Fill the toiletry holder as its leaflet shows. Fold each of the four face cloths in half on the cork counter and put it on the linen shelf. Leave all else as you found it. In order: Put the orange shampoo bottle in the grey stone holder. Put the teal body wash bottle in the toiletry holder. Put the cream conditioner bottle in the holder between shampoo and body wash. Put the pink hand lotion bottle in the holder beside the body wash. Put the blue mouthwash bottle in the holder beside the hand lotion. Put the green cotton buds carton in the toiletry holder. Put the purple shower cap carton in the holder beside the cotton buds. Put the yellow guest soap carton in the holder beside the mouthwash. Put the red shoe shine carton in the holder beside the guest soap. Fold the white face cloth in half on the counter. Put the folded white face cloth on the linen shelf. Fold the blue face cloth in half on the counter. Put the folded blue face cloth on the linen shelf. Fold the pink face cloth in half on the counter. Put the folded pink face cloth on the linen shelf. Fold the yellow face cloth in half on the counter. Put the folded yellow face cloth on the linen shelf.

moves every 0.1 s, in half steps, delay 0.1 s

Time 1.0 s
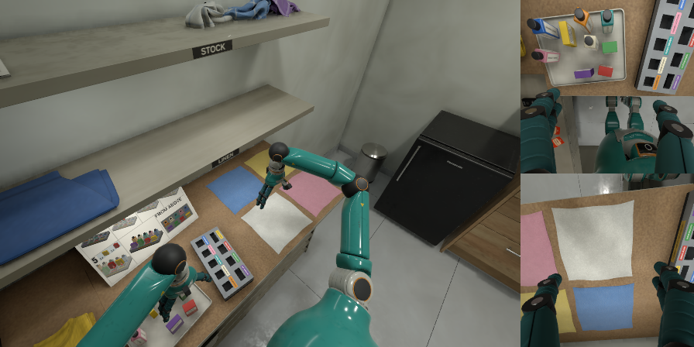C545 R522685409500600500426500432126t500425646i512574647m488574647e592648390 L455685310500600500574500568126t500575645i512426647m488426647e424644244

hold
R496502501501496502500
R491504502502490507500
R485506502504482509500
R480510505506476514500
R476512505508472517500
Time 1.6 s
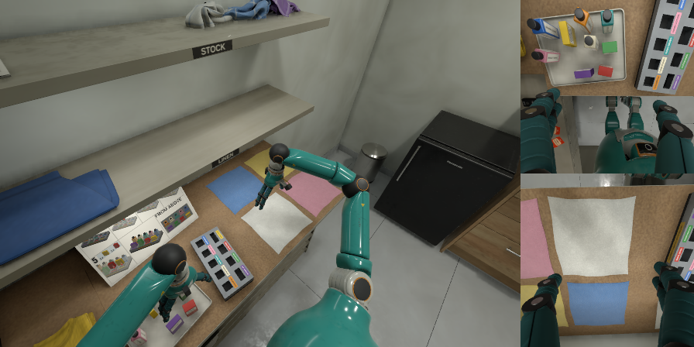C545 R519687410492600503435497424126t500425646i512574647m488574647e593649390 L455685310500600500574500568126t500575645i512426647m488426647e424644244

R474512505507470519500
R474512503507472519500
R474512503507472519500
R474510505507470519500
R476512505506470516500
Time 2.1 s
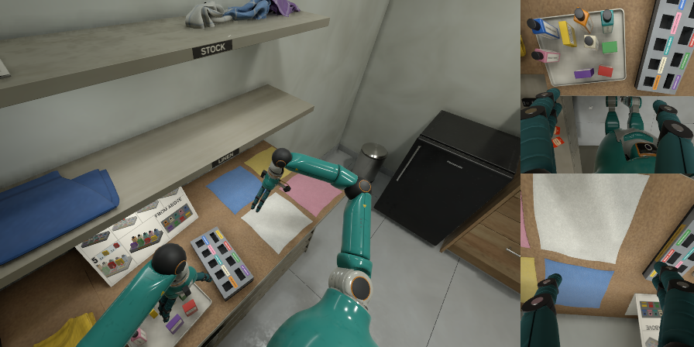C545 R511690411474597505460494409126t500425646i512574647m488574647e596653391 L455685310500600500574500568126t500575645i512426647m488426647e424644244

R476512505506472516500
R474512505507472519500
R474512505507470519500
R476512505507470519500
R475512507507472519500
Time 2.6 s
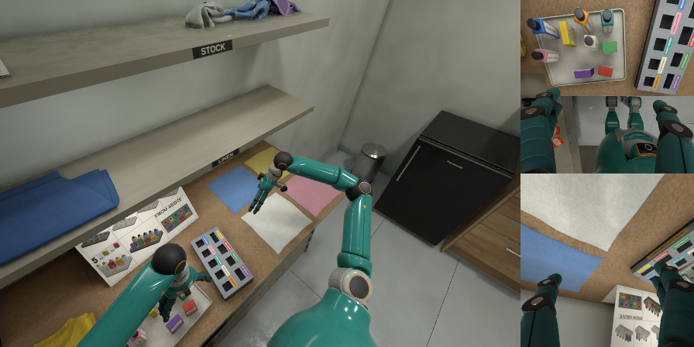C545 R504693412458591501487495401126t500425646i512574647m488574647e599656392 L455685310500600500574500568126t500575645i512426647m488426647e424644244

R476514505507472519500
R478512504506476516500
R482508503505480512500
R489504503502488507500
hold
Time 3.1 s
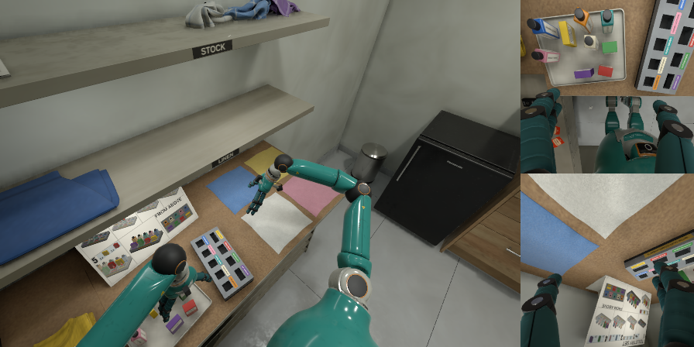C545 R498695413447585496508500400126t500425646i512574647m488574647e599659393 L455685310500600500574500568126t500575645i512426647m488426647e424644244

hold
Lt500499500i500501500m500501500
L495502503500502500500t500497501i500502501m500502501
L488504505500504500500t500492503i500506502m500506502
L483506508500506500500t500497501i500502501m500502501
L479506508500506500500t500491503i500507502m500507502
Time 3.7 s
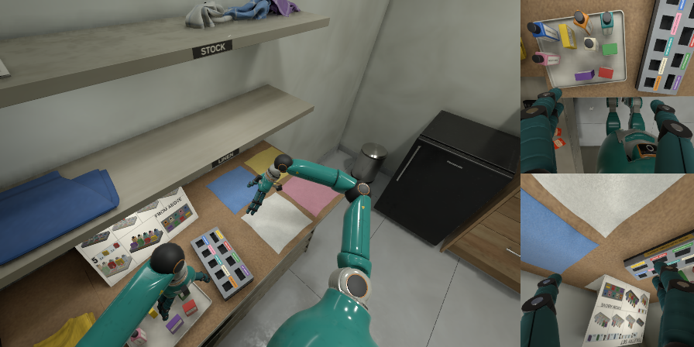C545 R498695414447585496508500400126t500425646i512574647m488574647e599659393 L453686311500600500575500566123t500570647i512430648m488430648e423645244

L477506508500506500500t500501498i500500499m500500499
L477506508500508500500t500500498i500502499m500502499
L476508510500508500500i500500498m500500498
L476508510500508500500t500498499i500505499m500505499
L476508510500508500500t500496499i500503499m500503499
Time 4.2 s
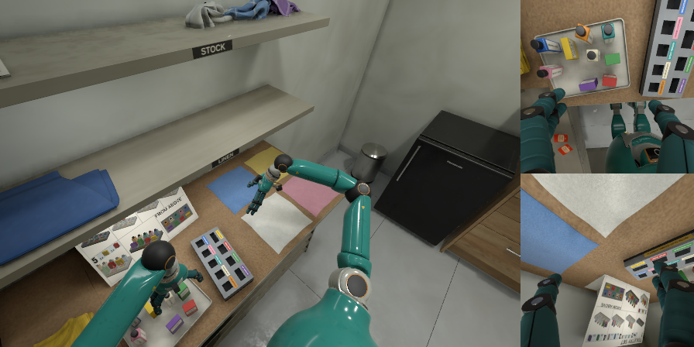C545 R498695414447585496508500400126t500425646i512574647m488574647e599659393 L447688314500600500580500560117t500568646i512434647m488434647e422647245

L476506510500508500500t500492500i500504500m500504500
L476506510500506500500t500497500i500504500m500504500
L479508508499506502500t500494500i500505500m500505500
L479508508499508502500t500493500
L476508510500508500500t500491500i500508500m500508500
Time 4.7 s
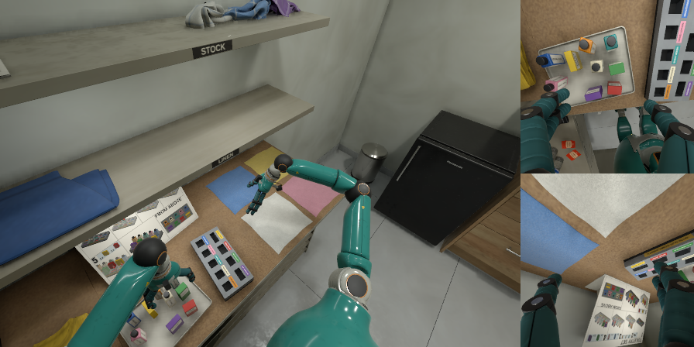C545 R498695414447585496508500400126t500425646i512574647m488574647e599659393 L441690316500600500584500554101t500559646i512440647m488440647e421649246

L476506510500508500500i500505500m500505500
L476506510502508501500t500494500i500508500m500508500
L478508510502508501500t500495500i500505500m500505500
L476508510500508500500t500494500i500505500m500505500e500500500
L476508510500508500500t500495500i500505500m500505500
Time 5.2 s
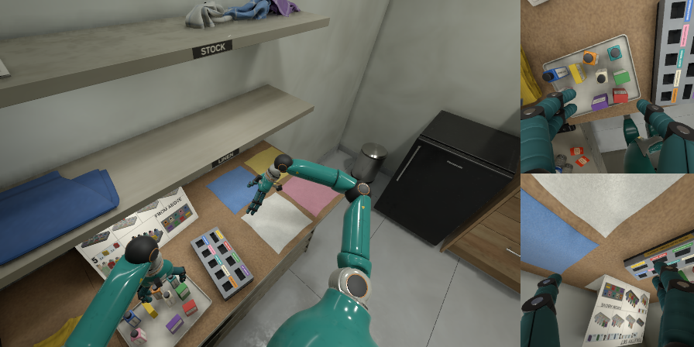C545 R498695414447585496508500400126t500425646i512574647m488574647e599659393 L434692319500600500588500548083t500550646i512449647m488449647e420651247

L479506508500506500500t500497500i500505500m500505500
L479510508500506500500t500495500i500505500m500505500
L479510508500508500500i500505500m500505500
L479512508500508500500t500494500i500505500m500505500
L479514508500506500500i500505500m500505500
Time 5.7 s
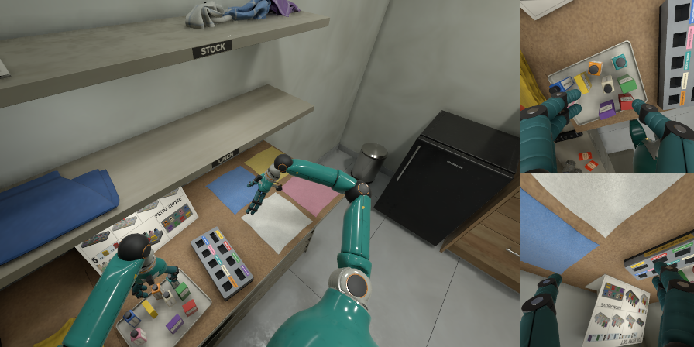C545 R498695414447585496508500400126t500425646i512574647m488574647e599659393 L428695321500600500591500542069t500543646i512457647m488457647e420652248

L478516510500506500500t500496500i500505500m500505500
L478518510500508500500t500496500i500505500m500505500
L480520511500508500500t500495500i500505500m500505500
L481522509500506500500t500495500i500505500m500505500
L481522509501506502500t500495500i500505500m500505500
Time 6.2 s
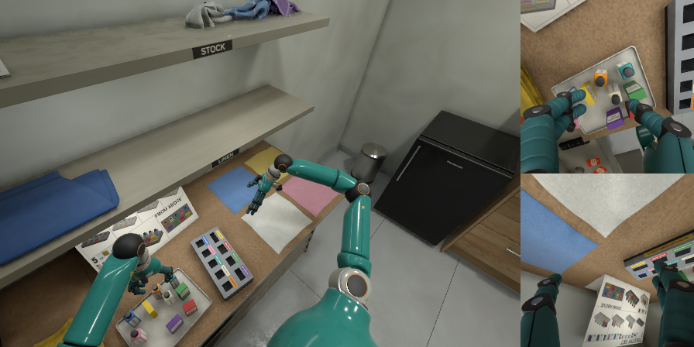C545 R498695414447585496508500400126t500425646i512574647m488574647e599659393 L423700324501600500593500536056t500536646i512463647m488463647e419655250

L481520507501506502500t500495500i500505500m500505500
L486516506500504500500t500495500i500505500m500505500
L490512505500504500500i500505500m500505500
L495506503t500493498i500505499m500505499
L498502501t500499500i500503500m500503500
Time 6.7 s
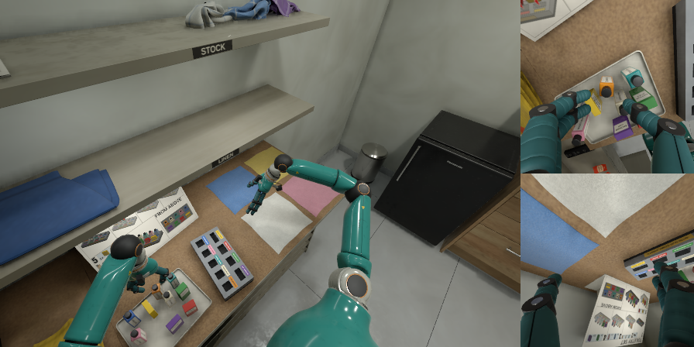C545 R498695414447585496508500400126t500425646i512574647m488574647e599659393 L419704326500600500595500532042t500529645i512470647m488470647e418657251

Li500501500m500501500
hold
Lt500501500
L500508500
L500520500t500499500i500501500m500501500
L500532500
L500538500
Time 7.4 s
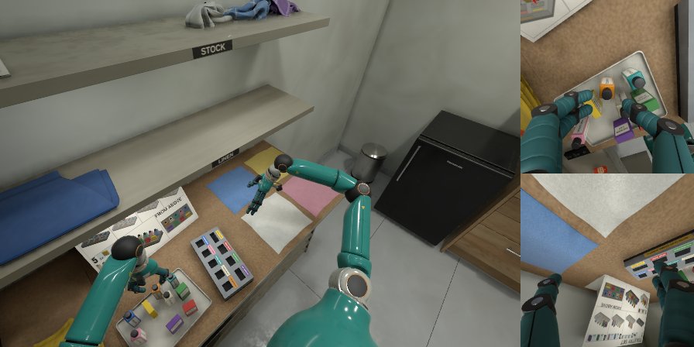C545 R498695414447585496508500400126t500425646i512574647m488574647e599659393 L419707326500600500595500532040t500529646i512472646m488472646e418659251

L500536500
L500530500
L500526500
L500524500e499502502
Re503494497 L500520500
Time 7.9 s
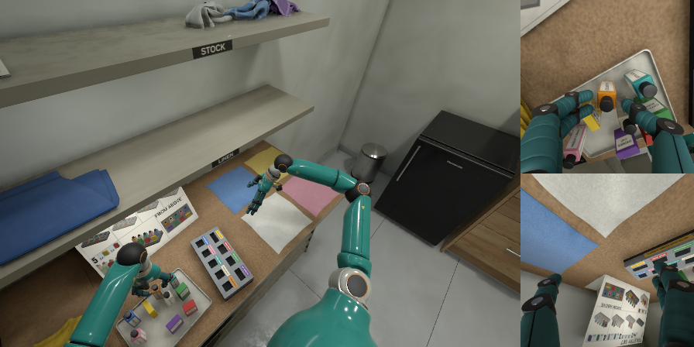C545 R498695414447585496508500400126t500425646i512574647m488574647e599659393 L419715326500600500595500532039t500528646i512472646m488472646e417661251

L500514500
L500508500
hold
hold
hold
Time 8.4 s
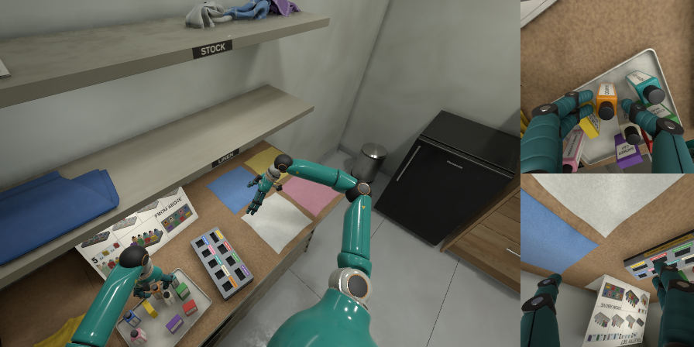C545 R498695414447585496508500400126t500425646i512574647m488574647e599658393 L419718326500600500595500532039t500528646i512472646m488472646e417662251

Lt500495500i500505500m500505500
hold
Lt500495500i500505500m500505500
Lt500495500i500505500m500505500
Lt500495500i500505500m500505500
Lt500495500i500505500m500505500
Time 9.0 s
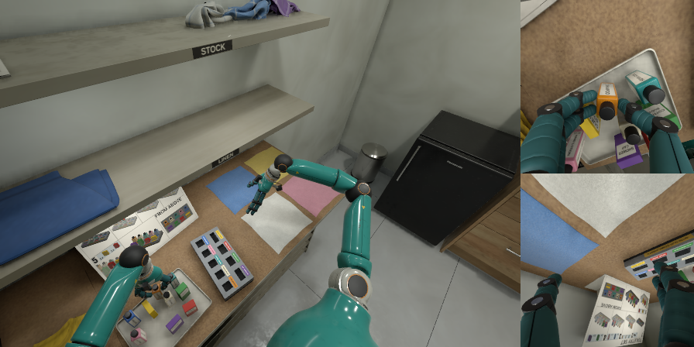C545 R498695414447585496508500400126t500425646i512574647m488574647e599659393 L419718326500600500595500532026t500522646i512479647m488479647e417662251

Lt500498499i500501499m500501499
Lt500495498i500503499m500503499
Lt500491497i500506498m500505498
Lt500491497m500507498
Lt500491497i500507498
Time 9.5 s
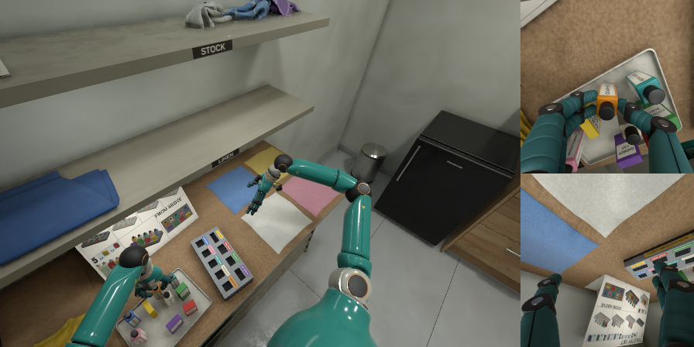C545 R498695414447585496508500400126t500425646i512574647m488574647e599659393 L419718326500600500595500532024t500520645i512479647m488479646e417662251

hold
Li500508498m500507498
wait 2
L500486500
L500472500
L499454502
L500442500
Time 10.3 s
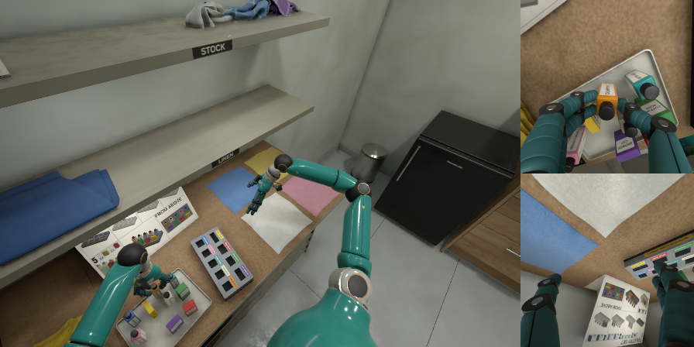C545 R498695414447585496508500400126t500425646i512574647m488574647e599659393 L419712326500600500595500532024t500520645i512479647m488479646e417660251

L500436500
L500434500
L504428501
L512426501e515468513
L538444505500494500500e516468511
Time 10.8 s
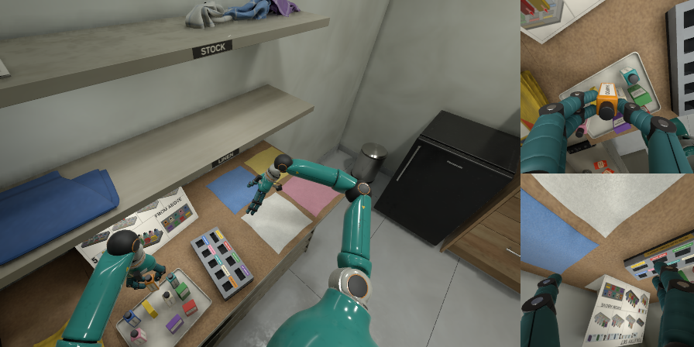C545 R498695414447585496508500400126t500425646i512574647m488574647e599659393 L420694326500600500595500532024t500520645i512480647m488479646e420653253

L567470507500488500500
L583490509498486499500
L587500509498486499500
L587502509500486500500
L589502509500488500500
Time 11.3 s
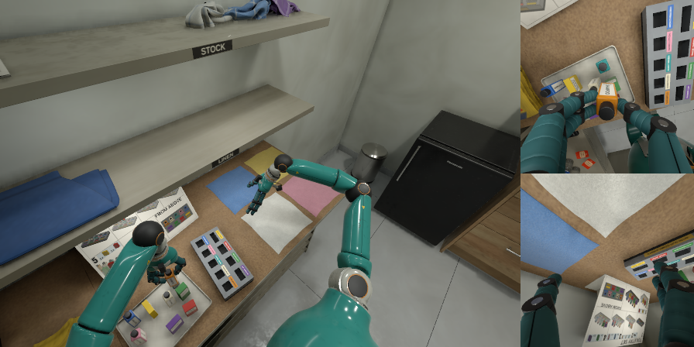C545 R498695414447585496508500400126t500425646i512574647m488574647e599658393 L441690328499600500590501543024t500520645i512480647m488479646e423649257

L589502509501488498500e517480526
L586502511501486498500e521476527
L586504511500486500500
L587504509500486500500
L587506509501486498500
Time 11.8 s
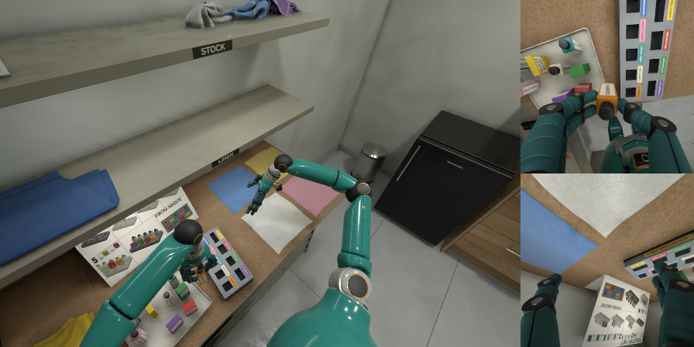C545 R498695414447585496508500400126t500425646i512574647m488574647e599658393 L465691331499600500584501554023t500520645i512480647m488479646e429643266

L583512509501486498500
L565530506500488500500
L544546505
L522556502501498498500e500512515
L506558502
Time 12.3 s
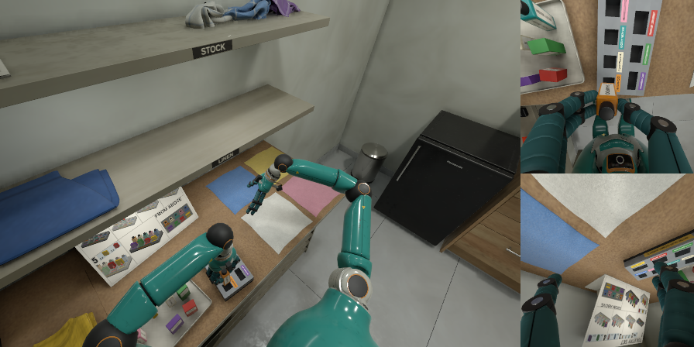C545 R498695414447585496508500400126t500425646i512574647m488574647e599659393 L481700332499600500579501561023t500520645i512480647m488479646e433643274

L500550500
L500536500
L500518500
hold
hold
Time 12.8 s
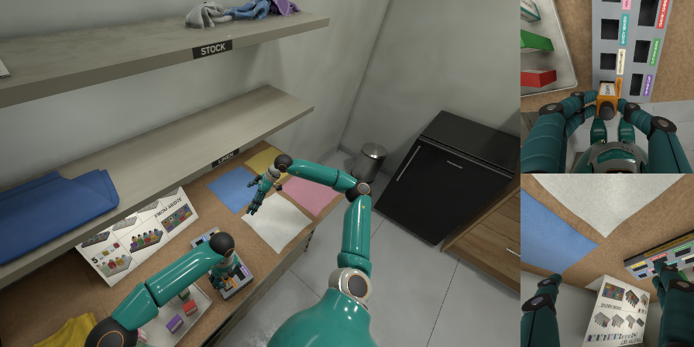C545 R498695414447585496508500400126t500425646i512574647m488574647e599659393 L481708332500600500579500561023t500520645i512480647m488479646e432646275

L498502499
L500506500
L500510500
L500512500
L500512500
L500512500
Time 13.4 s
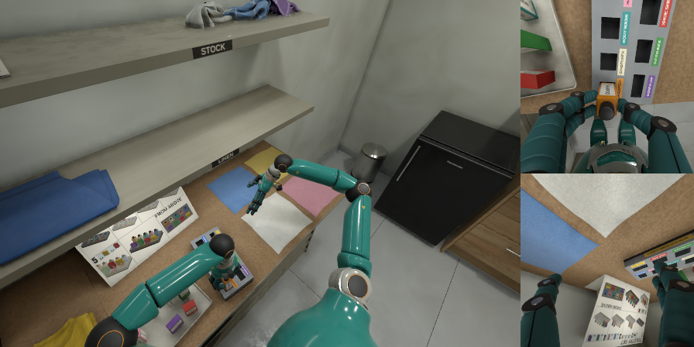C545 R498695414447585496508500400126t500425646i512574647m488574647e599659393 L481711332500600500579500561023t500520645i512480647m488479646e431648276

L500514500
L500516500
L500516500
L500516500
L500514500
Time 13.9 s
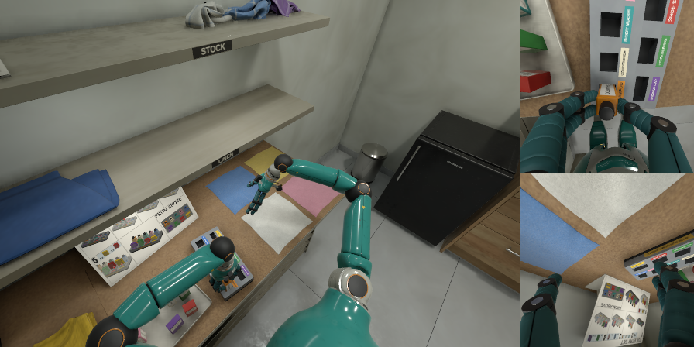C545 R498695414447585496508500400126t500425646i512574647m488574647e599659393 L481715332500600500579500561023t500520645i512480647m488479646e430650277

L500510500
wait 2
Lt500496499i500504499m500504499
Lt500499500i500500501m500500501
Lt500501500i500498500m500498500
Lt500503500i500497500m500497500
Lt500504500i500496500m500496500
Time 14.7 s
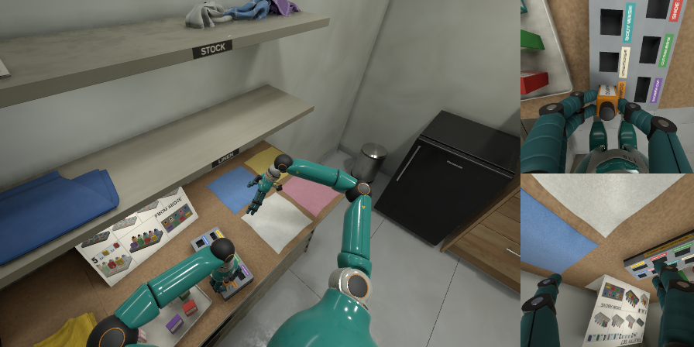C545 R498695414447585496508500400126t500425646i512574647m488574647e599659393 L481716332500600500579500561026t500522646i512478647m488478647e430650277

Lt500506500i500495500m500495500
L500500500m500497500
Lm500498500
hold
hold
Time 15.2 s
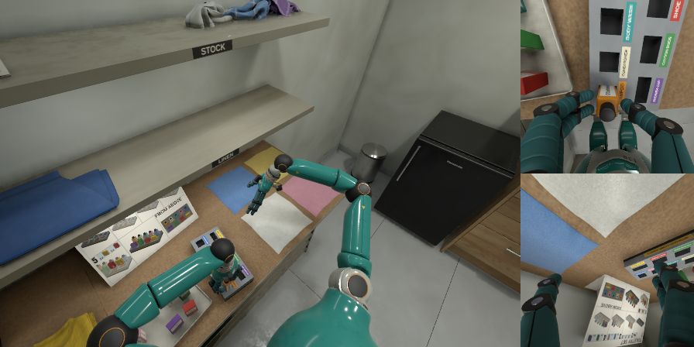C545 R498695414447585496508500400126t500425646i512574647m488574647e599659393 L481717332500600500579500561038t500528646i512473647m488474647e430650277

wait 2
L500488500
L500476500e506482493
L500462500
L500450500
L498440499
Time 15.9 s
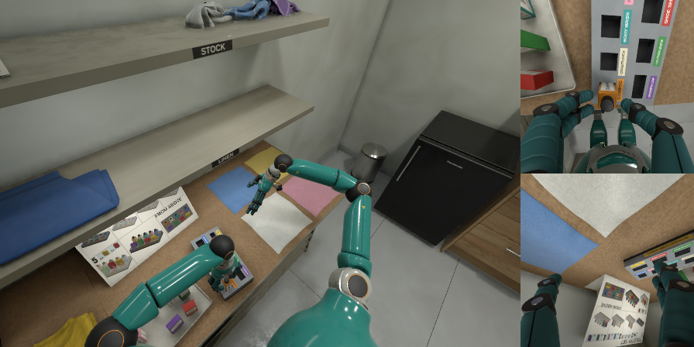C545 R498695414447585496508500400126t500425646i512574647m488574647e599658393 L481709332500600500579500561038t500528646i512473647m488474647e432646275

L491438502
L462454502500494500500
L432476503500490500500
L415492507498488499500
L410498507498490499500e480512469
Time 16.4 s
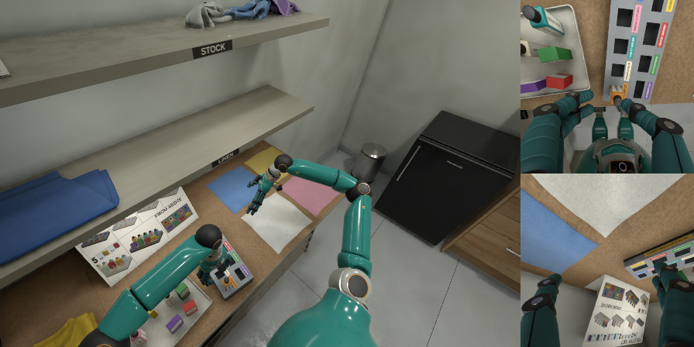C545 R498695413447585496508500400126t500425646i512574647m488574647e599658393 L468699333500600500575500566038t500528646i512473647m488474647e429645269

L410500507499490502500
L409500505501488502500m500499500
L408500507500488500500
L408502507500488500500
L410504507499488502500
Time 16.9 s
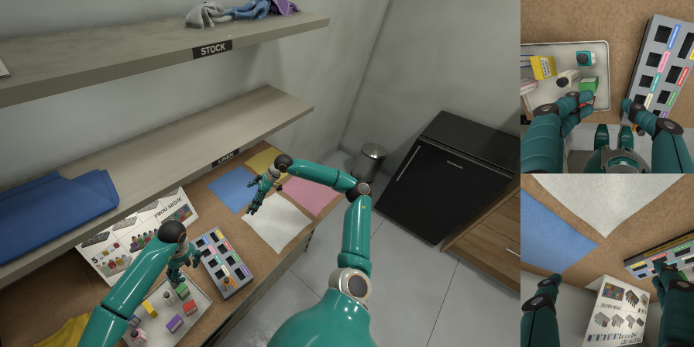C545 R498695414447585496508500400126t500425646i512574647m488574647e599659393 L443699335501600500568500573038t500528646i512473647m488473647e424650263

L417510505499488502500
L441528504e492512491
L468548503502496501500
L489552501
L498550499
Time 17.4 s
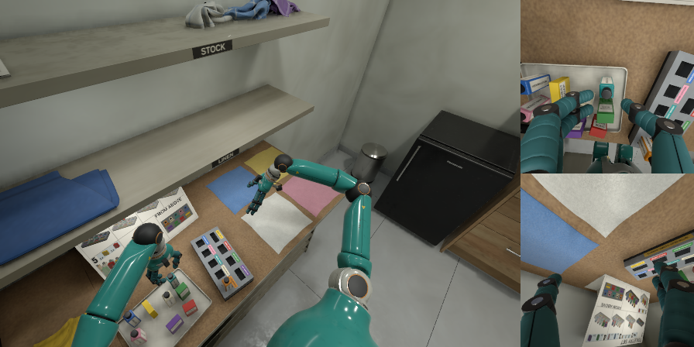C545 R498695414447585496508500400126t500425646i512574647m488574647e599659393 L430707336500600500563500577038t500528646i512473647m488473647e422654261

L500546500
L500542500
L500534500
L500524500
L500512500
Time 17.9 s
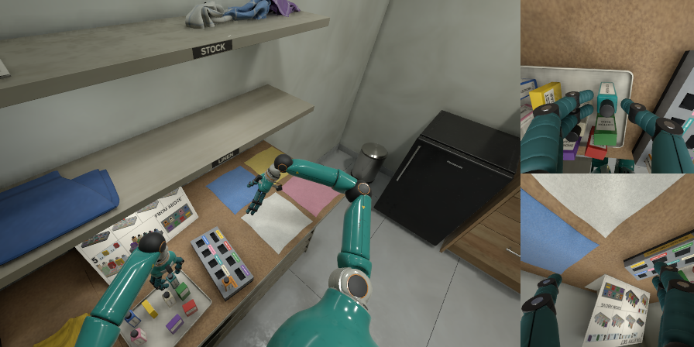C545 R498695414447585496508500400126t500425646i512574647m488574647e599659393 L429718336500600500563500577038t500528646i512473647m488473647e420658261

hold
hold
Lt500495500i500505500m500505500
Lt500494500i500506500
Lm500505500
Lt500494500i500506500m500505500
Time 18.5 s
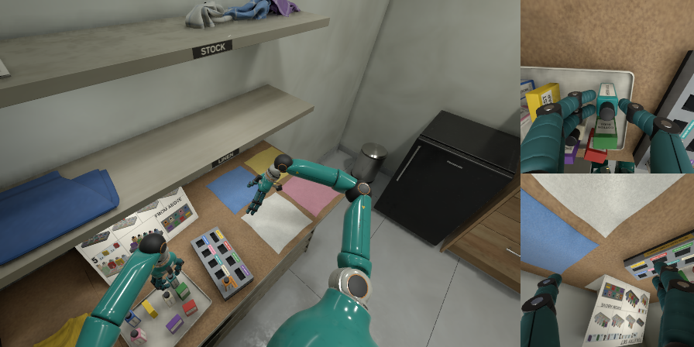C545 R498695414447585496508500400126t500425646i512574647m488574647e599658393 L429718336500600500563500577028t500523646i512478647m488477647e420659261

Lt500494500i500506500m500505500
Lt500499500i500501500m500505500
Lt500497499i500503499m500502499
Lt500493497i500505498m500504498
Lt500489496i500508497m500506497
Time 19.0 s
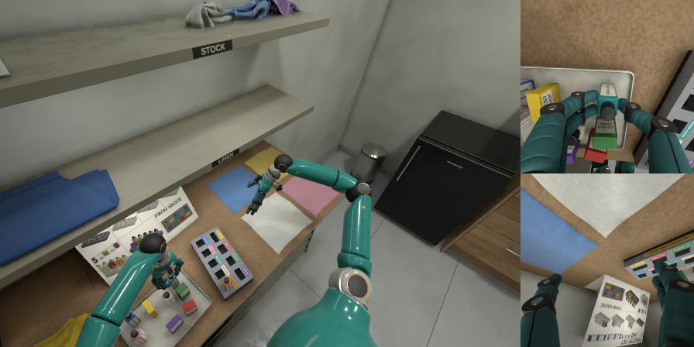C545 R498695414447585496508500400126t500425646i512574647m488574647e599659393 L429718336500600500563500577025t500521646i512480647m488479647e420659261

hold
Lm500507498
hold
hold
L500488500
L500472500
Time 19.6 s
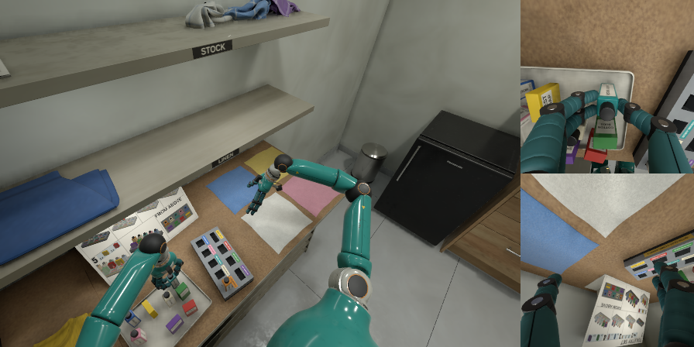C545 R498695414447585496508500400126t500425646i512574647m488574647e599659393 L429717336500600500563500577023t500521646i512480647m488480646e420658261

L502454501
L504442501
L518440509500504500500e516470515
L536448519498508499500
L556468529499510502500
